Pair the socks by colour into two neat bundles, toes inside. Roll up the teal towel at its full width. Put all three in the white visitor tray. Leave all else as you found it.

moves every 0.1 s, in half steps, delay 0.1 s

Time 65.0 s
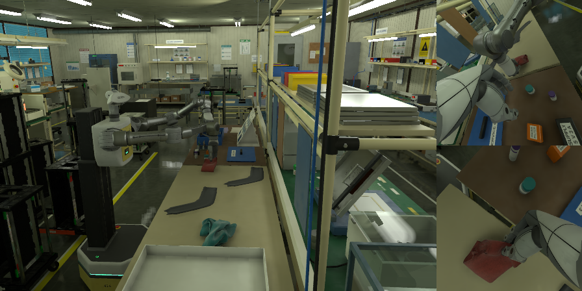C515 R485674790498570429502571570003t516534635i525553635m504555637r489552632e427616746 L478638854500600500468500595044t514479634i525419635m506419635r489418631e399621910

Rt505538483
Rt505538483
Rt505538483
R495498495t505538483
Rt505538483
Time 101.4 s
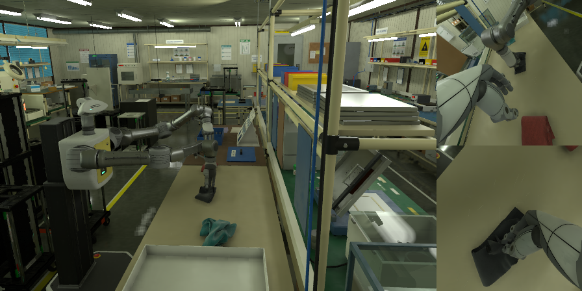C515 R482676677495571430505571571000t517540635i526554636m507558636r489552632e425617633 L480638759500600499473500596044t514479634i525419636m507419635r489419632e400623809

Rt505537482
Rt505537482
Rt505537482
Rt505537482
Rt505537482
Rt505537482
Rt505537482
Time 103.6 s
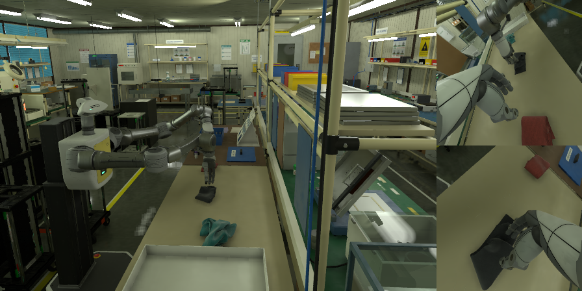C515 R482666676496590456512544589057t513514634i525587636m506587636r489587631e425613613 L480638759500600499473501596044t514479634i525419636m507419635r489419632e400623809

R491498455535518491500
R491498455535520491500
R489500455533518491500
R489500455533518491500
R489500455533518493500
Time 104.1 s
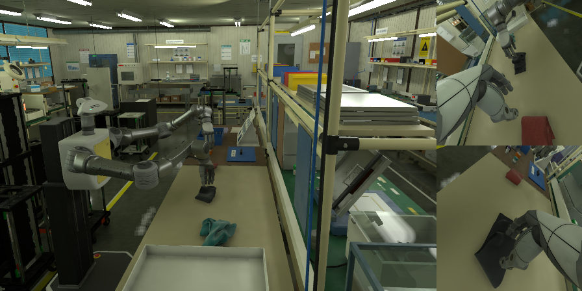C515 R480666666500599485529514595056t513515634i525587636m506587636r489587631e418622586 L480638759500600499473501596044t514479634i525419636m507419635r489419632e400623809

R489500455535518493500
R490502457535518491500
R490512459531516491500e450542436
R491530467525514494500
R493536479518510495500
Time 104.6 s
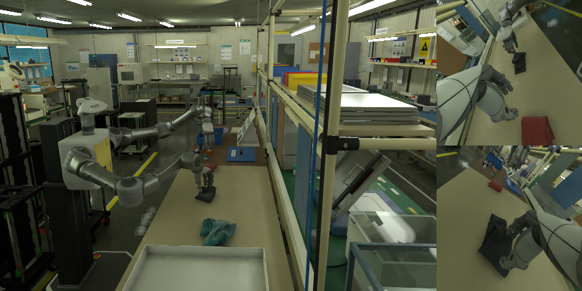C515 R478667656508599513544484589056t513515634i525587636m506587636r489587631e405633566 L479638759500600499473501596044t514479634i525419636m507419635r489419632e400623809

R497524490
hold
hold
hold
hold
hold
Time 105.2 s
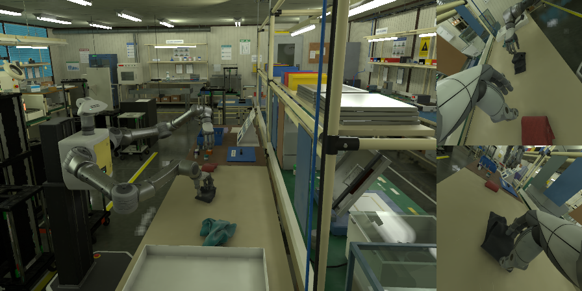C515 R478672655510598518546479586056t513515634i525587636m506587636r489587631e401638562 L480638759500600499473501596044t514479634i525419636m507419635r489419632e400623809

R498500500
hold
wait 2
R497518496t501503500i500497500m500496500r500497500
R499538496t501505500i500495500m500495500r500495500
R499544496i500495500m500495500r500495500
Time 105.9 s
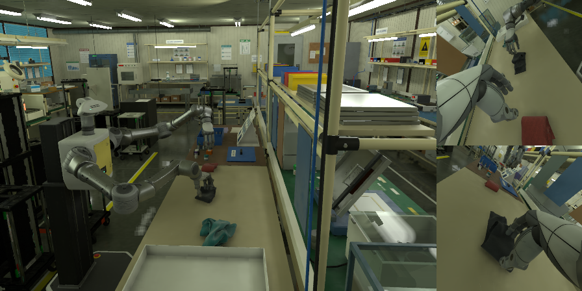C515 R478673655510598518546479586055t513515634i525586636m506586636r489587631e401639562 L479638759500600499473501596044t514479634i525419636m507419635r489419632e400623809

R499536496t501504500i500495500m500495500r500495500
R500522498502500498500t501504500i500495500m500495500r500495500
R500510502504500497500t501504500i500495500m500495500r500495500
R501506504506500497500t501504500i500494500m500494500r500495500
R501508506t501504500i500494500m500494500r500495500
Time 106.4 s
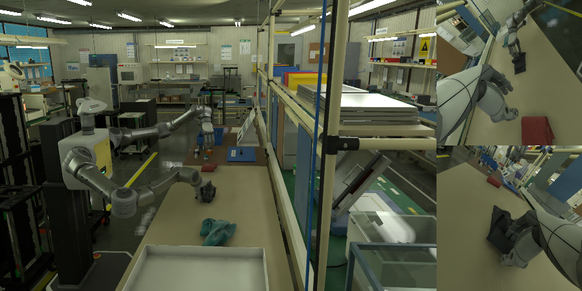C515 R478680654511597520546478586040t514521634i525578636m506578636r489578631e400643562 L479638759500600499473501596044t514479634i525419636m507419635r489419632e400623809

R501508506506500497500t501504500i500494500m500494500r500495500
R501508506508500497500t501504500i500494500m500494500r500495500
R501508504508500497500t501504500i500494500m500494500r500495500
R501508504510500497500t501504500i500494499m500494499r500495500
R501508504509500495500t501504500i500493499m500494499r500495500
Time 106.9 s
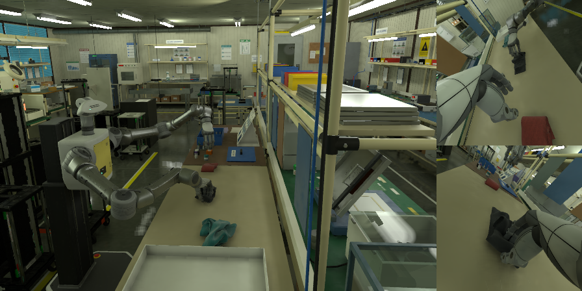C515 R479680656513596524545473585027t515526634i525569636m506569636r489570631e399646562 L479638759500600499473500596044t514479634i525419636m507419635r489419632e400623809

R499508504509500495500i500494500m500494500r500495500
R499508506511500494500t500503500m500495500r500495500
R499508506515500494500t500503501i500495500m500495500r500495500
R499510504519500491500t500503501i500494500m500494500r500495500
R498510502523500489500t500503501i500494500m500494500r500495500
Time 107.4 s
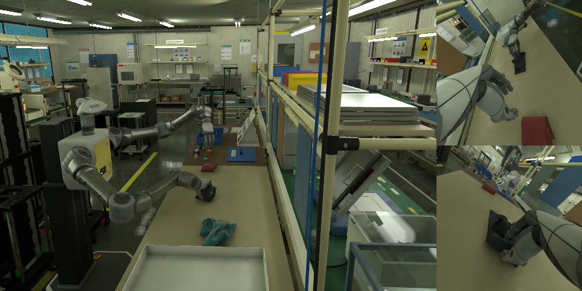C515 R480680657517593532544464582015t515531634i525563636m506562636r489563631e397649561 L479638759500600499473501596044t514479634i525419636m507419635r489419632e400623809

R500512502525500488500t501504500i499493499m500494499r500495500
R501512504523500489500t501504500i499492498m500493499r500495500
R501512504519500491500t500499500i499492498m500493499r500495500
R499510504513500492500t500499500i499494499m500495499r500494500
R498510500t501513497i497491497m499494497
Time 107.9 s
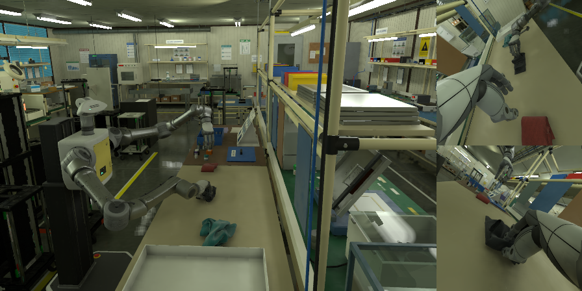C515 R480680658526584548540445574006t516535634i526557636m507557637r489556632e391656560 L479638759500600500473500596044t514479634i525419636m507419635r489419632e400623809

R493510497502500500500t503526491i496485493m499491494
R485506480497500505500t504534486i495479490m499488493
R476500459491498505500t504533486
R467496442487500506500t504532486
R465492438485500508500t504533485i495478490m498486493
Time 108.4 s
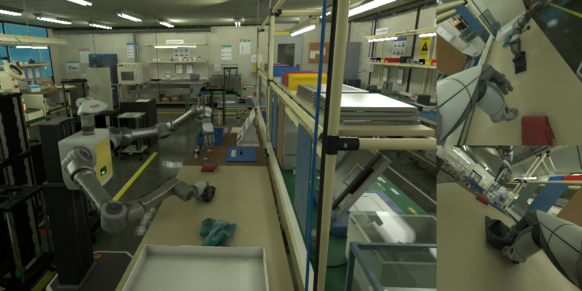C515 R478680654526584548540446574003t516537634i524556636m508557637r489552632e388656556 L480638759500600499473501596044t514479634i525419636m507419635r489419632e400623809

R468488444483500510500t504534485i496477490
R473484453481498511500t504534485m497485493e492450473
R482472476477496511500t504535485
R492460499472496514500t505536484i494479490m495485493
R501450520468496515500t505537484
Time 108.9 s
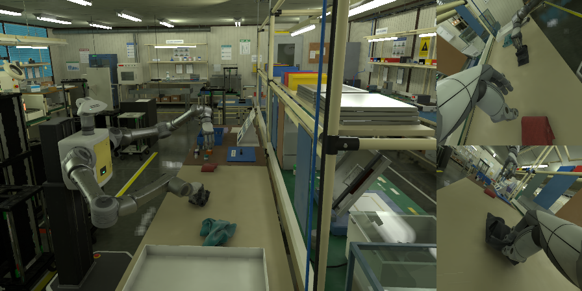C515 R471677641518592534543461582003t516536634i525554636m510556637r489552632e384644548 L479638759500600500473500596044t514479634i525419636m507419635r489419632e400623809

R506448529464494517500t505537484m497485492
R509450537464492517500t505537484
R510452543464492515500t505537484
R510460553466490513500t505537484
R511468559466490513500t505537483
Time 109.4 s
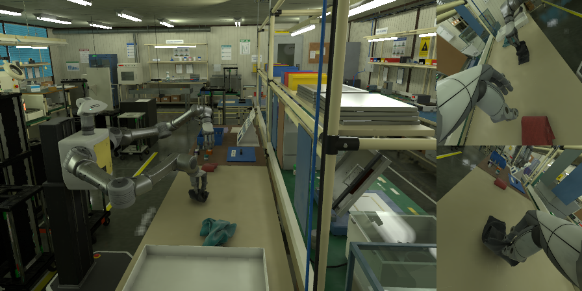C515 R472665649501600502541497591002t516536635i526553635m502555637r488550631e405626563 L480638759500600500473500596044t514479634i525419636m507419635r489419632e400623809

R514476567465488511500t505537483
R516482572465486511500t505537483
R515488575465484511500t505537483m504487493
R515494575467486509500t505537483
R515504575467486507500t505537483
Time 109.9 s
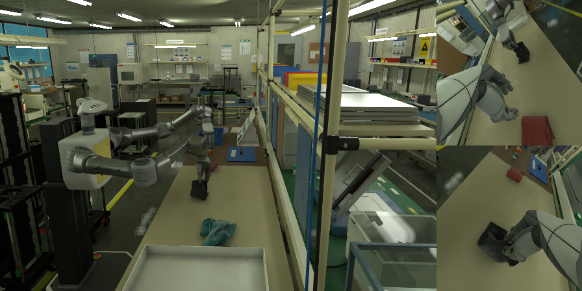C515 R476660663492596474529527592002t516536635i526553635m503555636r489550631e419616587 L480638759500600500473500596044t514479634i525419636m507419635r489419632e400623809

R512514571469486507500t505537483
R512524569470486504500t505538483
R514532567472486504500t505538483
R513538565472486504500t505538483
R511540561474486502500t505538483
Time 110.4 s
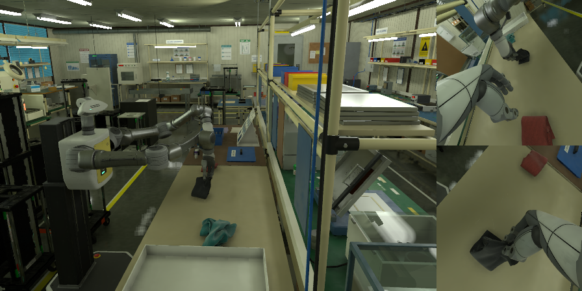C515 R480664681490585448515553583002t516536635i526552635m506555637r489551631e426612621 L480638759500600500473500596044t514479634i525419636m507419635r489419632e400623809

R507536551478488501500t505538483
R506530540482490501500t505538483
R507526533484492500500t505538483
R502520526488492500500t505538483
Rt505538483
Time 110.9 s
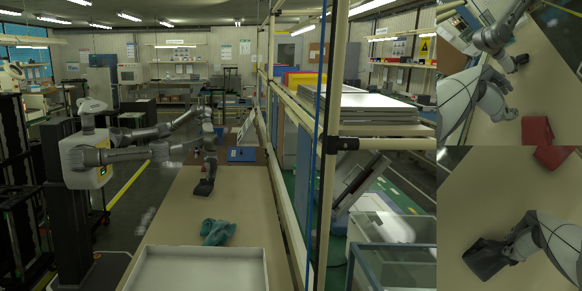C515 R484673694493573432506569572002t516536635i526552635m506555637r489551631e419615657 L480638759500600500473500596044t514479634i525419636m507419635r489419632e400623809

Rt505538483
Rt505538483
R493502493500500498500t505538483
Rt505538483
Rt505538483
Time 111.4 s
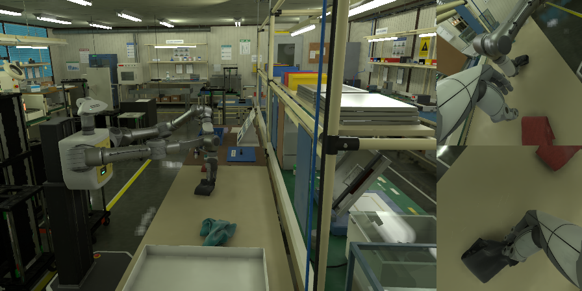C515 R484674696495571429505571570002t516536635i526552635m506555637r489551631e414616668 L480638759500600500473500596044t514479634i525419636m507419635r489419632e400623809

Rt505538483
Rt505538483
Rt505538483
Rt505537484m499486493
R491496495502500500500t504532487i495486493m500490494r500504500
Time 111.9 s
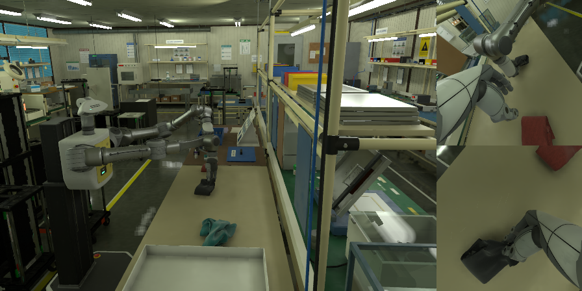C515 R484674696495570429505571570002t516536635i526552635m506555637r489551631e414616668 L480638759500600499473501596044t514479634i525419636m507419635r489419632e400623809

R493494495504500499500t500512496i499503500m500506499r500515502
R493492495504500499500t498490500i500522501m499520499r500525501
R491492495506500499500t497483500i500528501m499522500r500526500
R492482499512500500500t497479500i498524499m498517498
R494466499520500499500t498489500i498513499m499510499r500508499
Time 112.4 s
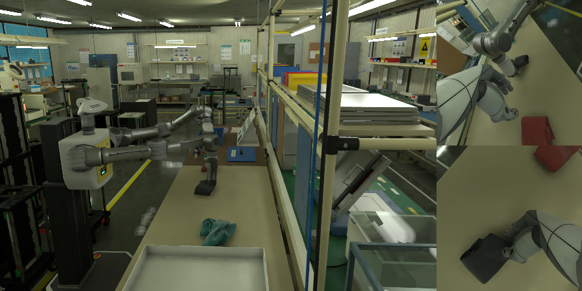C515 R484673696495573432506568573033t514526635i527575636m507575636r489577632e418615659 L480638759500600499473501596044t514479634i525419636m507419635r489419632e400623809

R494452501528500498500t500497499i498503499
R493448497534500499500t500501500
R494450489536500499500e519486404
R495456479538500499500
R494462473538500499500
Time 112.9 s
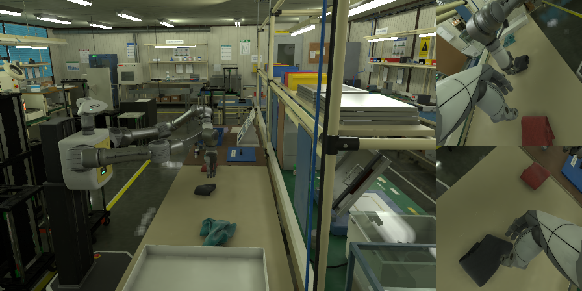C515 R484662697498588453506547588045t514520634i525581635m506582635r489582632e425611634 L480638759500600499473501596044t514479634i525419636m507419635r489419632e400623809

R495466468538500499500
R495466468536500499500
R495468468536502501500
R495468468538502501500
R497468466536500499500
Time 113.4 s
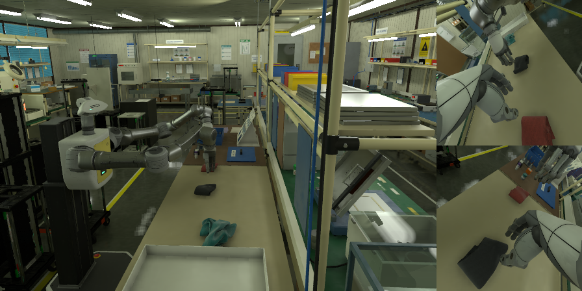C515 R483655692499598481507519598045t514520634i525581635m506582635r489582632e425614614 L480638759500600499473501596044t514479634i525419636m507419635r489419632e400623809

R496476474528500498500
R496488486
hold
hold
R498498498500502500500t500501500 L499500496
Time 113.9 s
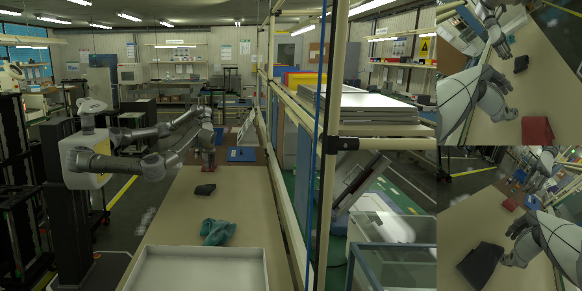C515 R483650688500600500507500600045t514520634i525581635m506582635r489582632e423619602 L480638759500600499473501596044t514479634i525419636m507419635r489419632e400623809

R493496497504514499500m500499500e495498482 L504514483487502496500
R487494496508528497500 L512528470473504494500
R482494499510534497500 L515538465467506493500
R482494499510534497500 L517540465465506493500e501550490
R482496499510534497500 L517542465464506491500e502556486
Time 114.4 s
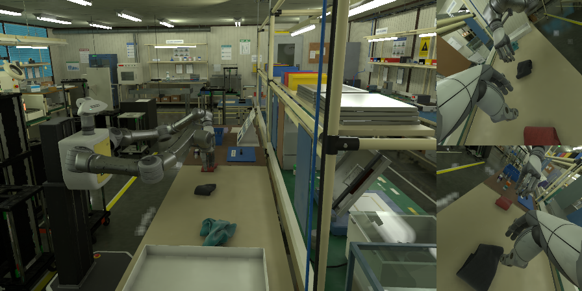C515 R481650688502600504524496597044t514521634i525581635m506581635r489582632e422620595 L482643754503599484476516596044t514479634i525419636m507419635r489419632e400630808

R482494499510536497500 L515542465464506491500e501562482
R482494499510536497500 L515540463464506491500
R482494499510536497500 L517540463464506491500
R482494501509534495500 L517542463467506493500
R482496499510532497500 L515540465469506492500
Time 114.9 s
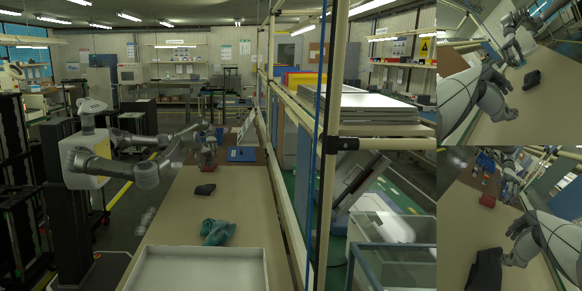C515 R477648688508599510553487584044t514521634i525581635m506581635r489582632e419623587 L487654744508588454483547587044t514479634i525419636m507419635r489419632e400645804

R488496498506520497500 L509524477479504495500
R494496499502508500500
hold
L496498499
hold
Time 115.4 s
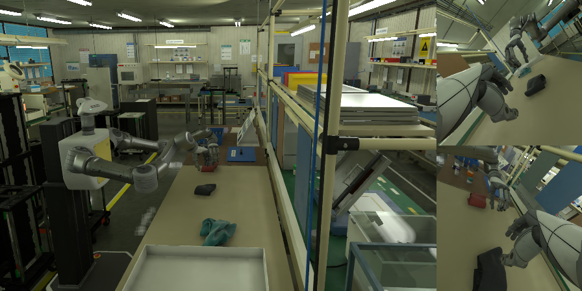C515 R475648688511599513565483574044t514521634i525581635m506581635r489582632e418625585 L490659739509580440488560579044t514479634i525419636m507419635r489419632e401653799

hold
B500498500
B501493500
B502486500
B502477499
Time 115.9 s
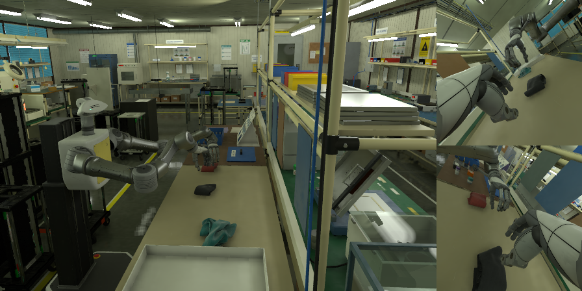C515 R476648687511599513565483574044t514521634i525581635m506581635r489582632e418625584 L490659738509580440488560579044t514479634i525419636m507419635r489419632e401653798

B503469499
R497498494 B504462499
B505456499
B505449499
B506444499
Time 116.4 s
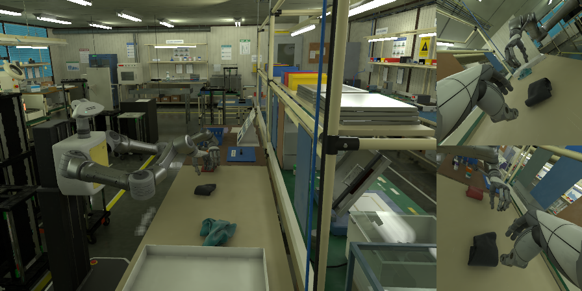C515 R477648667511599513565483574044t514521634i525581635m506581635r489582632e418626567 L491659718509580440488560579044t514479634i525419636m507419635r489419632e402653781

B507439498
B507434498
B507430498
B507428498
B508427498
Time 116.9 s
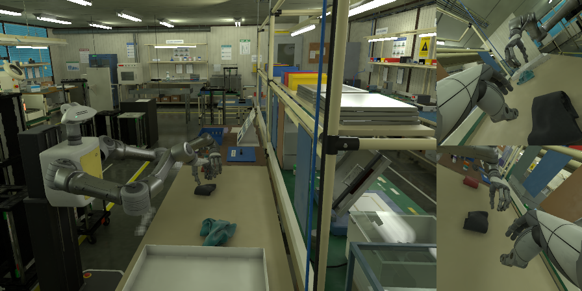C515 R479648633511599513565483574044t514521634i525581635m506581635r489582632e420626534 L493659683509580440488560579044t514479634i525419636m507419635r489419632e405653748

B508426498
B508426498
B508426498
B508428498
B507431498
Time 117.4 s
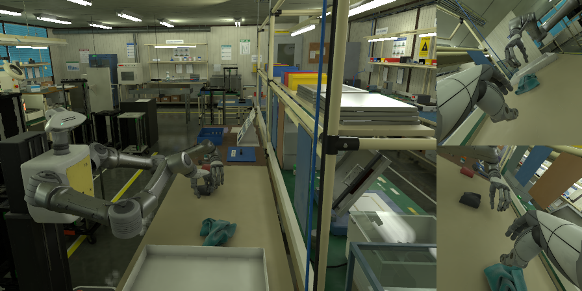C515 R481648593511599513566483573044t514521634i525581635m506581635r489582632e421625495 L496659643508580440489560579044t514479634i525419636m507419635r489419632e408653709

B506434498
B506438498
B506443498
B506449498
B505455499
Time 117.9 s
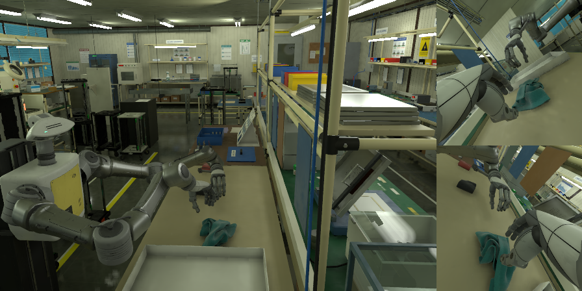C515 R482648559511599513566483573044t514521634i525581635m506581635r489582632e422625460 L497659609508580441489560579044t514479634i525419636m507419635r489419632e410653675

B504462499
B503470499
B502477499
B502485500
B501493500
